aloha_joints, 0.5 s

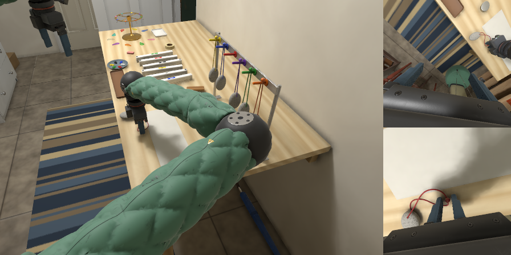R joints 93 14 -103 94 -88 78 -66, 735 129 13, 0 0 -100, -57 -82 0, 22. L joints 115 67 -94 114 107 -103 49, 643 382 318, 0 0 -100, 0 -100 0, 110. Torso joints 557. Camera 246 -478 688, 60 44 -66, 59 -81 0
[2.001, 1.167, -1.648, 1.997, 1.859, -1.790, 0.856, 1.00, 1.621, 0.250, -1.794, 1.639, -1.542, 1.358, -1.157, 0.20, 0.557]

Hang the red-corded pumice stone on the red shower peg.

[2.001, 1.168, -1.648, 1.998, 1.859, -1.790, 0.856, 1.00, 1.632, 0.269, -1.790, 1.675, -1.537, 1.364, -1.142, 0.00, 0.557]
